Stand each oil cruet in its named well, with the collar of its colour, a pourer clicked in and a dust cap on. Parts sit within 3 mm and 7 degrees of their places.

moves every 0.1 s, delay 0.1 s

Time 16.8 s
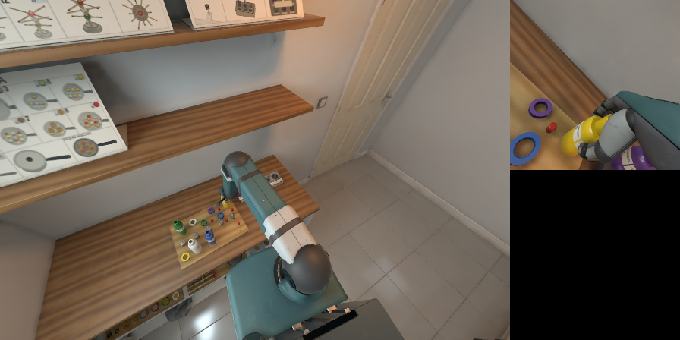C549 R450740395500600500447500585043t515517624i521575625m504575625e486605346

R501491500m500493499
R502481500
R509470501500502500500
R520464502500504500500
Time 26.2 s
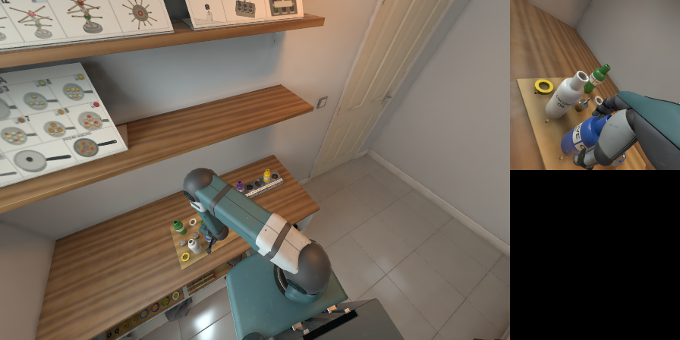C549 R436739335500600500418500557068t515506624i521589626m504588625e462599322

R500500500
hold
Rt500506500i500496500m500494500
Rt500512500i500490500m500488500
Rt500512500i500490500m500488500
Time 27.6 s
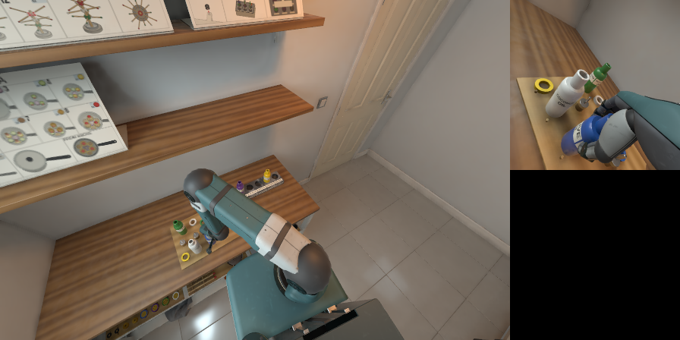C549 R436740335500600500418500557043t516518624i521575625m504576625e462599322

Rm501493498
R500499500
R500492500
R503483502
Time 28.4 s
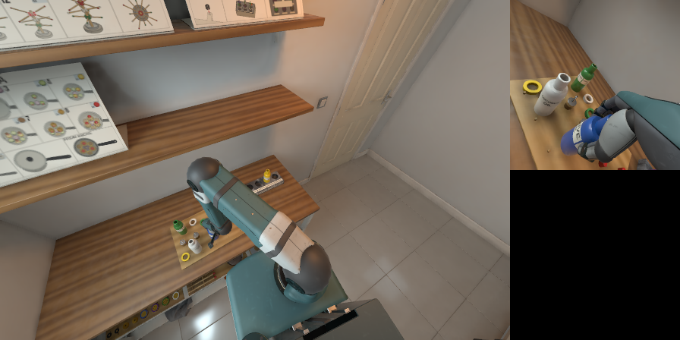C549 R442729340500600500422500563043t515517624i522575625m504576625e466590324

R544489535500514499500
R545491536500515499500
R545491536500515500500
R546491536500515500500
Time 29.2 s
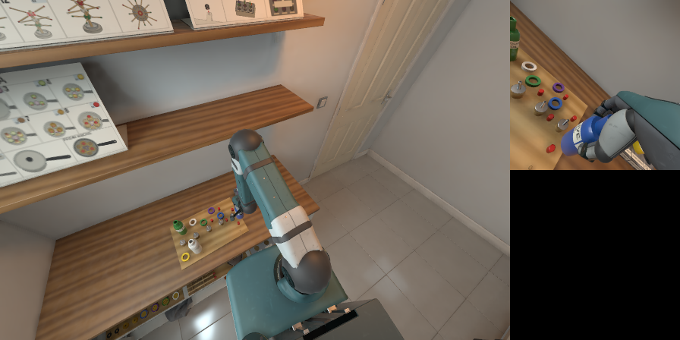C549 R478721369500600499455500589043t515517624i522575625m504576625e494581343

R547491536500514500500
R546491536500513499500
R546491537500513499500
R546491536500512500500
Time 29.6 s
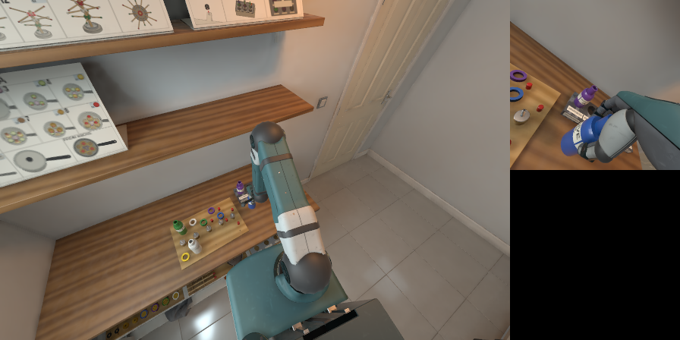C549 R497718384500600500474500597043t515517624i522575625m504576625e509578347

R546491536501512500500
R546491536501511500500t501516497i499492499
R545491536500510499500
R543491538500509499500
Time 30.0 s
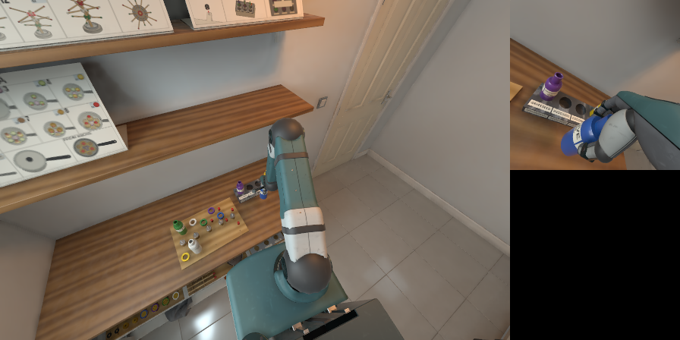C549 R515714399500600500491500600043t515517624i521575625m504576625e522576349

R538491542500508500500
R533491545500507500500
R526492549501505500500
R520492552501503500500
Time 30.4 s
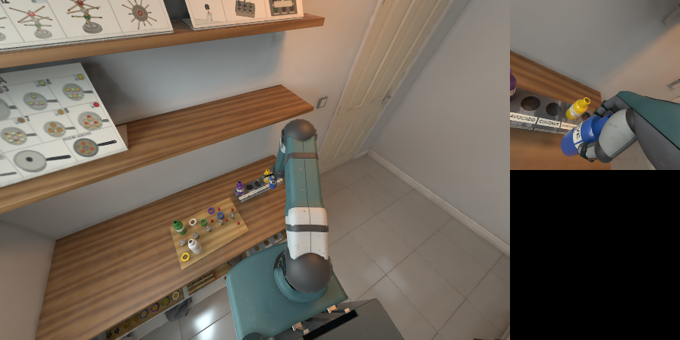C549 R530711417500600499503501600043t515517624i521575625m504576625e531578351

R515493553501502500500
R511496553
R508508551
R506521545501500500500
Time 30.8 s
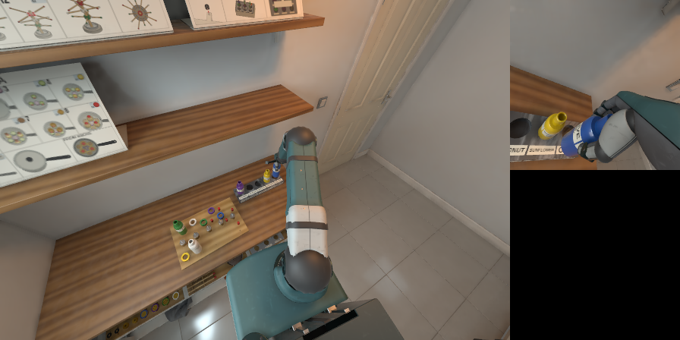C549 R536709440500600499506501600043t515518624i521575625m504576625e535587354

R504535532
R502543519501500500500
R501536507
R500523501
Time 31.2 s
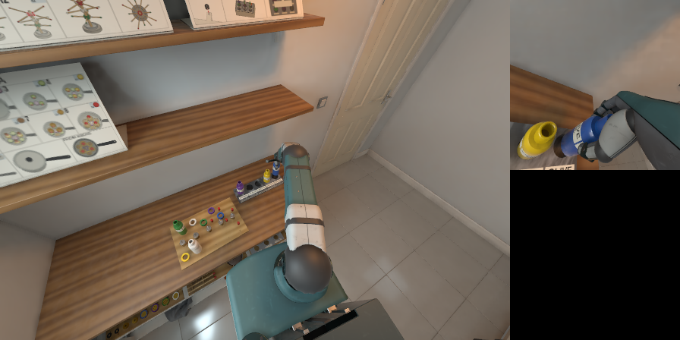C549 R537725452500600499506501600043t515518624i521575625m504576625e535609359

R500512500
R500506500
hold
hold
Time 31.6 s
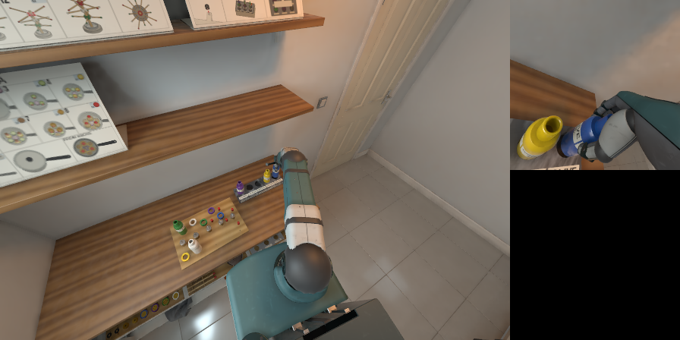C549 R537729453500600500506500600043t515518624i521575625m504576625e536617359

hold
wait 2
R499503499
R498507499
R498509499
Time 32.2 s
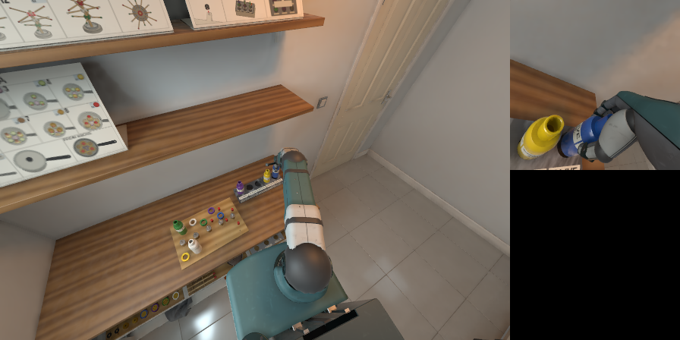C549 R537730452500600500506500600043t515518624i521575625m504576625e535617359

R499511500
R500512500
R500512500
R500512500
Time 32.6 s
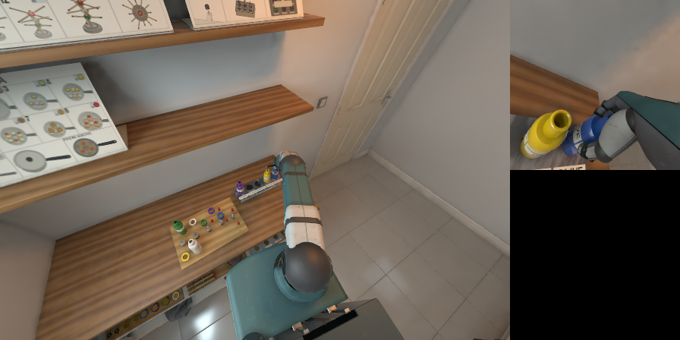C549 R537735452500600500506500600043t515518624i521575625m504576625e535622359

R500511500
R500507500
R500504500
hold
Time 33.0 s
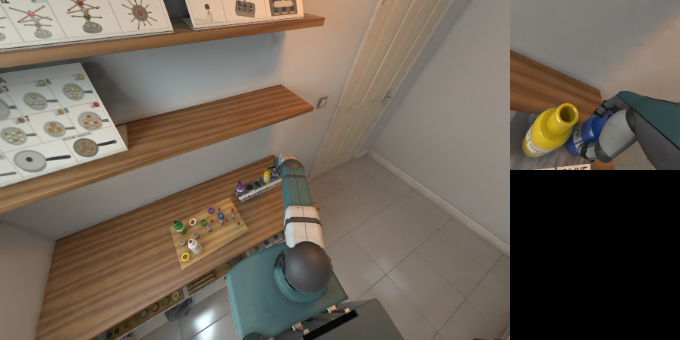C549 R537739452500600500506500600043t515518624i521575625m504576625e535627358

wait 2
Rt501512498i500494499m500495499
Rt500504500i500498500m500498500
Rt500499500i500501500m500501500
Rt500497500i500503500m500503500
Rt500495500i500505500m500505500
Rt500493500i500507500m500507500
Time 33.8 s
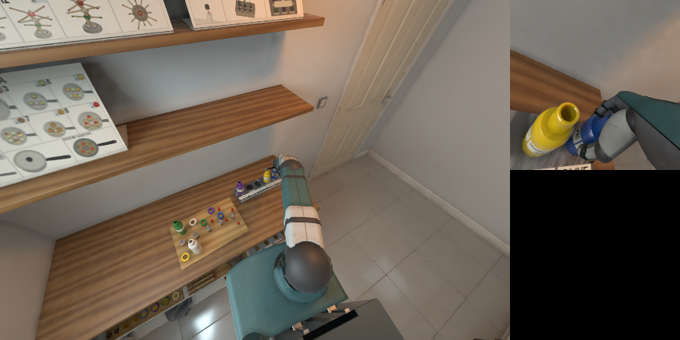C549 R537740453500600500506500600047t515515625i521577626m504577626e535628358

Rt500495500m500505500
Rt500498500i500503500
R500498500t500496500i500505500m500505500
R500491499t500496500i500505500
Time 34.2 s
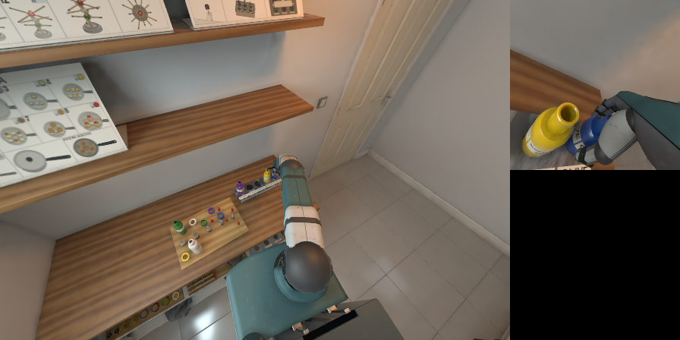C549 R537740453500600500506500600059t515510625i521583626m504584626e535628358

R500482499t500496500
R500467500
R499456499
R492458491500499500500
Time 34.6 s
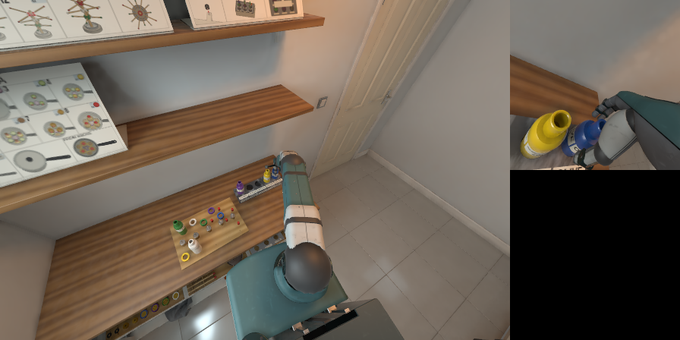C549 R537732452500600500506500600067t515506625i521588626m504588626e535619359

R483468481500497500500
R472480470499495500500
R465489463499494500500
R461496459499493500500
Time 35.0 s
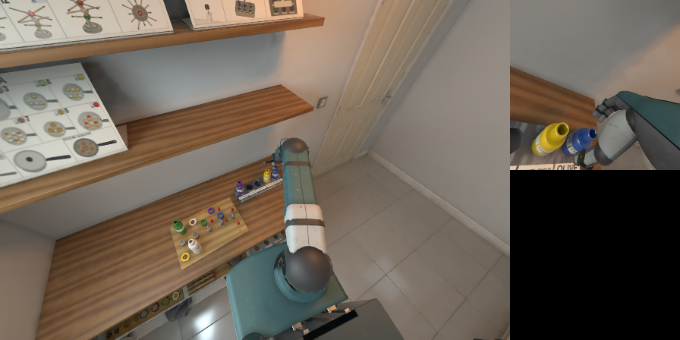C549 R530718445500600501502499600068t515505625i521588626m504588626e532599358

R460500458499493500500
R460501458499493500500
R460501458499492500500
R459501458499492500500
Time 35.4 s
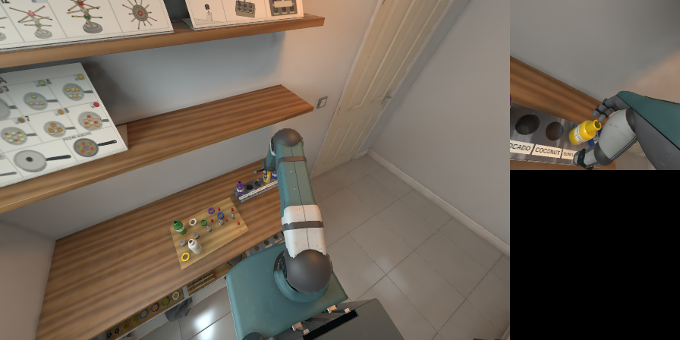C549 R514717428500600501491499600068t515505625i521588626m504588626e524588355

R459501458499491500500
R459500459500491500500
R459500458500491500500
R459501458499490500500
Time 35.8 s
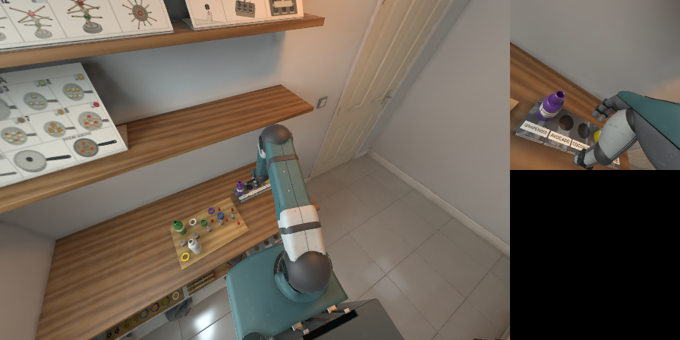C549 R498717410500600501478499598068t515505625i521588626m504588626e514582351

R459501458499489500500
R459500458499489500500
R459500458500489501500
R459501458500488501500
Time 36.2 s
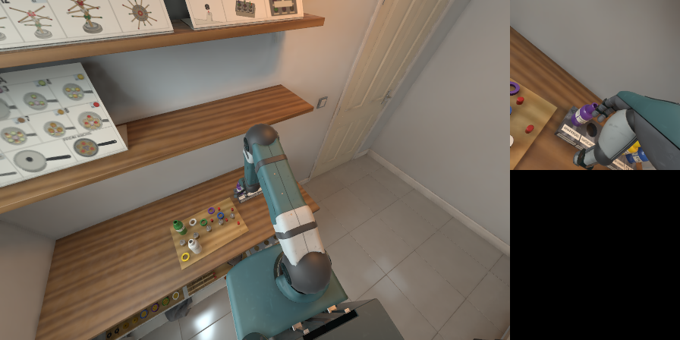C549 R481717392500600500463500593068t515505625i521588626m504588626e503579346

R460501458499488500500
R459500458499487500500
R459500457500487500500
R459501456500487501500
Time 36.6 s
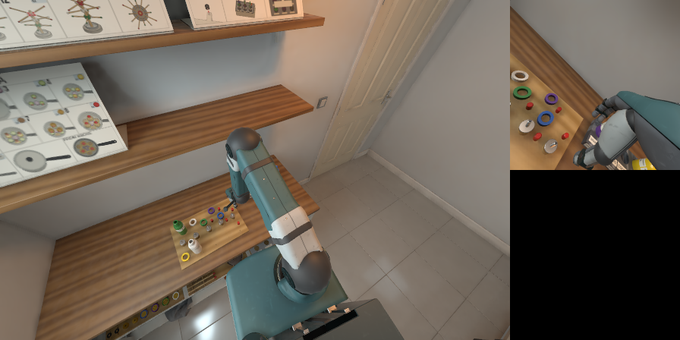C549 R465717375500600500447500585068t515505625i521588626m504588626e491577339

R459501457500487501500
R459500457499486500500
R460500457499486500500
R460500456500486500500
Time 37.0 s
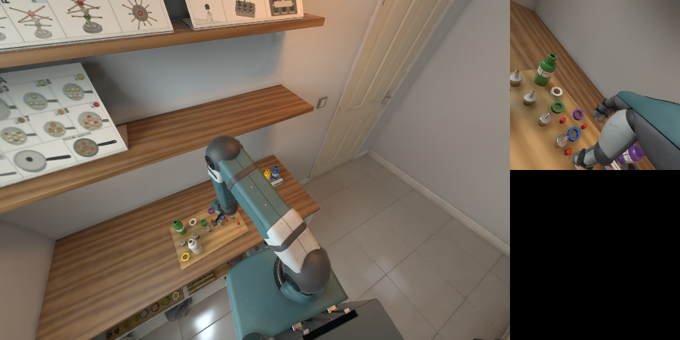C549 R448717357500600500431500573068t515505625i521588626m504588626e479577330

R460501456500486500500
R459501456499486500500
R460501456499487500500
R461502458500488501500
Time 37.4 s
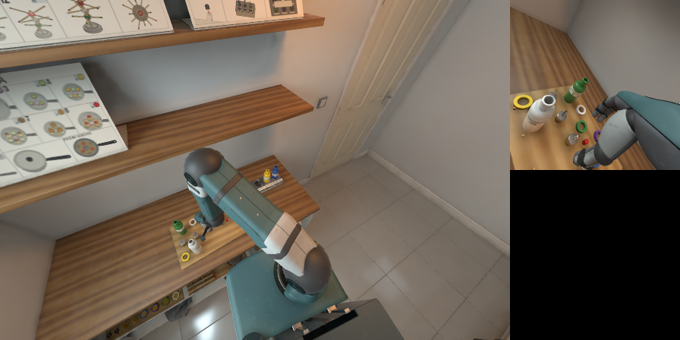C549 R431718339501600500418500557068t515505625i521588626m504588626e468578318

R465505462500489501500
R475508473500492500500
R486510484500496500500
R495507492
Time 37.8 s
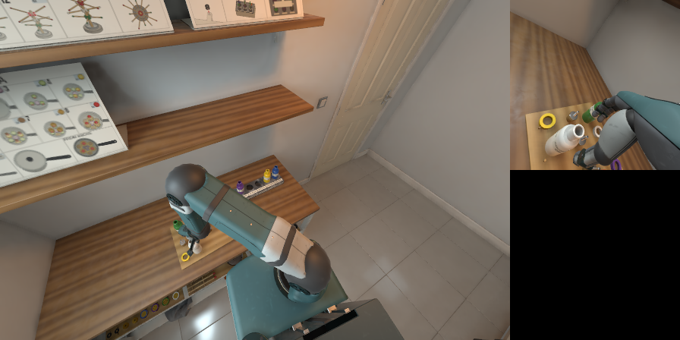C549 R418720325501600500410500543068t515505625i521588626m504588626e461580308

hold
R500500499500500500500
hold
hold
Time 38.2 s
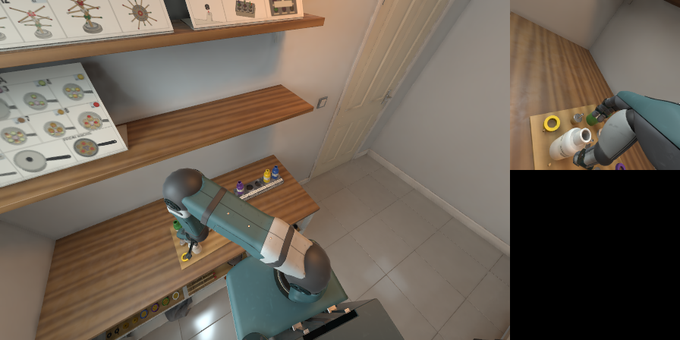C549 R416722323500600500409500542068t515505625i521588626m504588626e459582307

R500505500
R500512499
R500523499
R500531499
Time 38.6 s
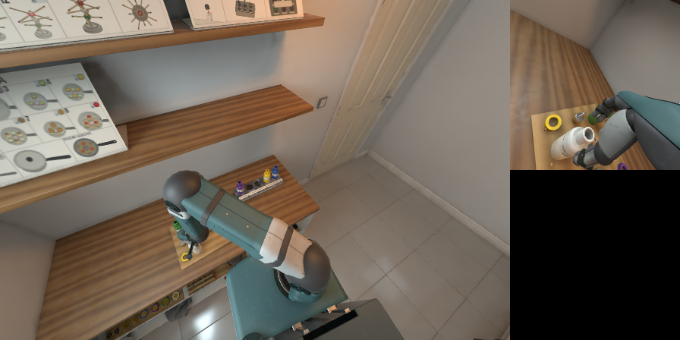C549 R416725323500600500409500542068t515505625i521588626m504588626e458585307

R501532499
R501527500
R500519500
R500512500
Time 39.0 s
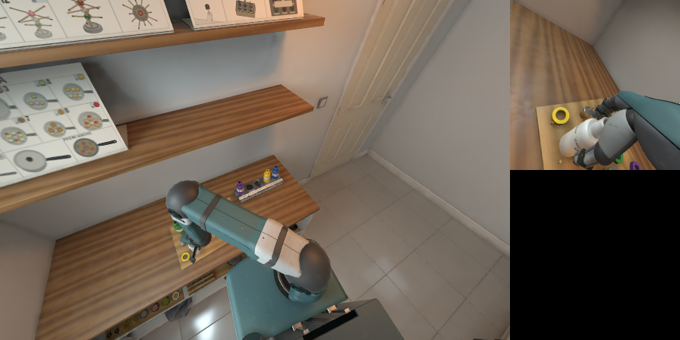C549 R416738322500600500409501542068t515505625i521588626m504588626e455596309

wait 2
R500500500
hold
Rt500505500i500495500m500494500
Rt500511500i500489500m500488500
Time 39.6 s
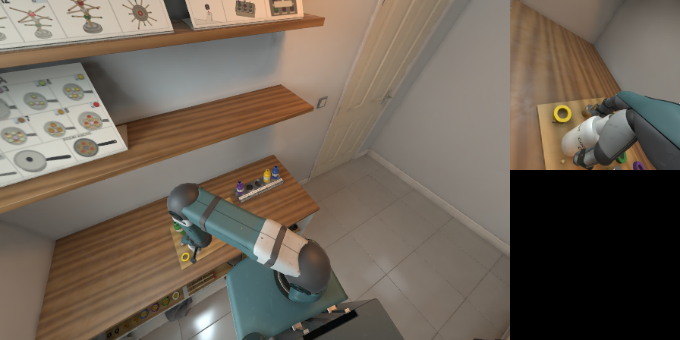C549 R416740322500600500409500542068t515505625i521588626m504588626e454600309

Rt500511500i500489500m500488500
Rt500511500i500488500m500488500
Rt500509500i500495500m500494500
Rt500497500m500500499
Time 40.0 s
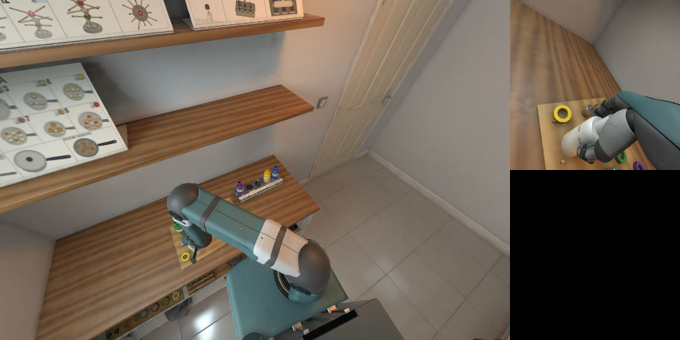C549 R416740322500600500409500542045t515516625i521576626m504576626e454600309

R501500500t500504499i500497499m500497498
Rt500511498i499493498m500495498
Rt501517497i499491498m500494499
hold
